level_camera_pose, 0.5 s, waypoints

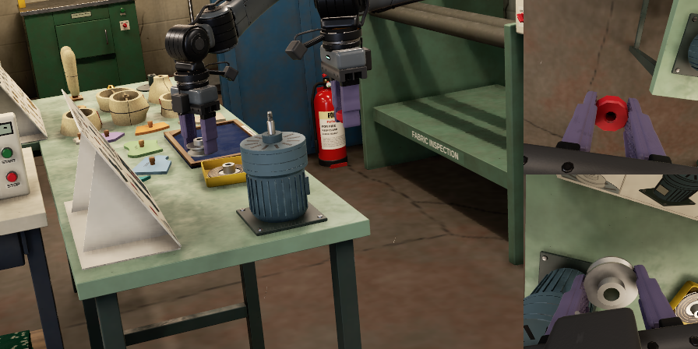R -176 480 1696, -1 100 -1, -68 0 73, 53. L 106 389 1458, -1 100 0, -26 0 97, 32. Base. Camera 644, -3 31 95, 99 11 0
R456620674499600499432500573053 L526597614499600500474500597032 B500500500

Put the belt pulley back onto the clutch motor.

R474603671499600500441500580043 L526597614499600500474500597000
